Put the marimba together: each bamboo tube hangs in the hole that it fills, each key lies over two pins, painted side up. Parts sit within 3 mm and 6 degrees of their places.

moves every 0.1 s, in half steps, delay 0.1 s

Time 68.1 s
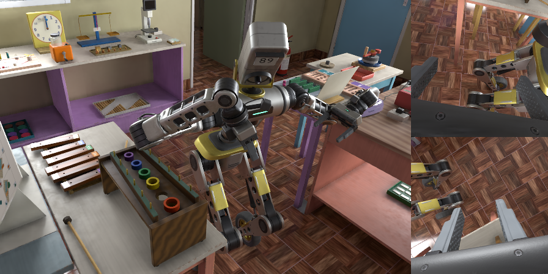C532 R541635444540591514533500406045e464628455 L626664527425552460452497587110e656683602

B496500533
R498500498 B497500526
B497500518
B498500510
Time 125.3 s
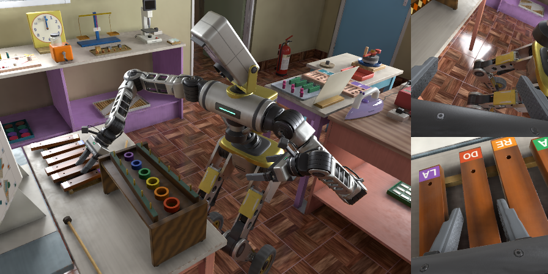C532 R384704510440567456441500581048e427648603 L549661462436552557565497576110e629680460

hold
R500500500500500500460
R500500500500500500460
R500500500500500500463
hold
R500498500
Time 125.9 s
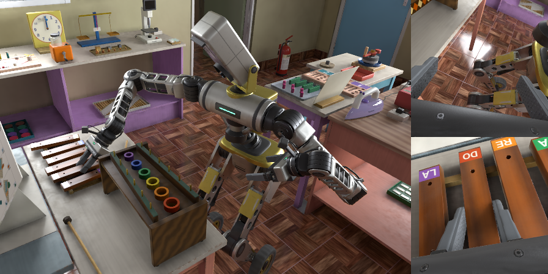C532 R384704510440567456441500581037e427648603 L549661462436552557565497576110e629680460

R500484500
R502464498
R505440495 L500500500
R513424488
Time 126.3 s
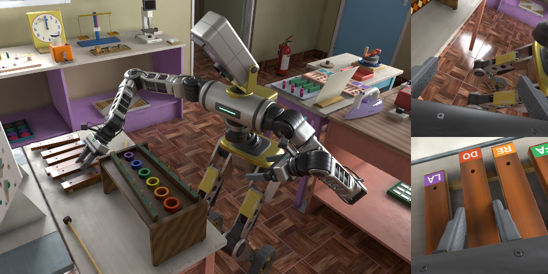C532 R384697509440567456441500581037e428646604 L549661462436552557565497576110e629680460

R527412476
R542406463
R549408456
R553412453e484474452
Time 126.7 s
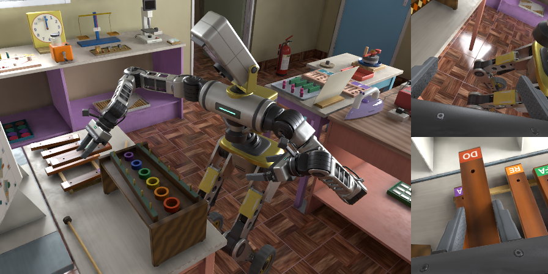C532 R392678503440567456441500581037e426643599 L549661462436552557565497576110e629680460

R556416449e482468440
R560420446e483466432
R564428444
R567432441
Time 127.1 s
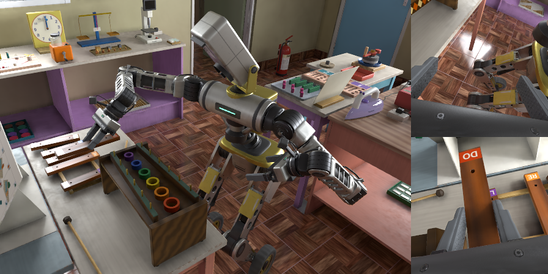C532 R405661492440567456441500581037e422636585 L548661462436552557565497576110e629680460

R571440437500502500500
R574448434
R578458430e512458402
R580468428
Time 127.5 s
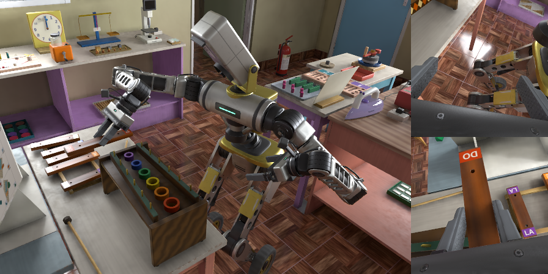C532 R421650478440567457442500581037e423628565 L548662462436552557565497576110e629680460

R582482427
R584492427
R583498425
R585500425
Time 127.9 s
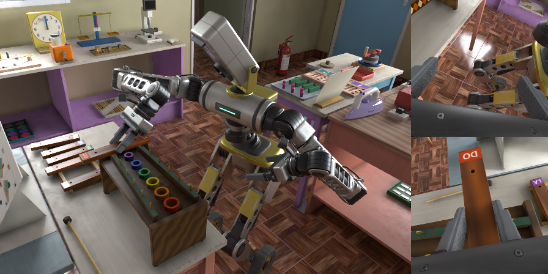C532 R438648462440567457442500581037e430623543 L548661462436552557565497576110e629680460

R585502425
R585500425
R583500425
R584502427
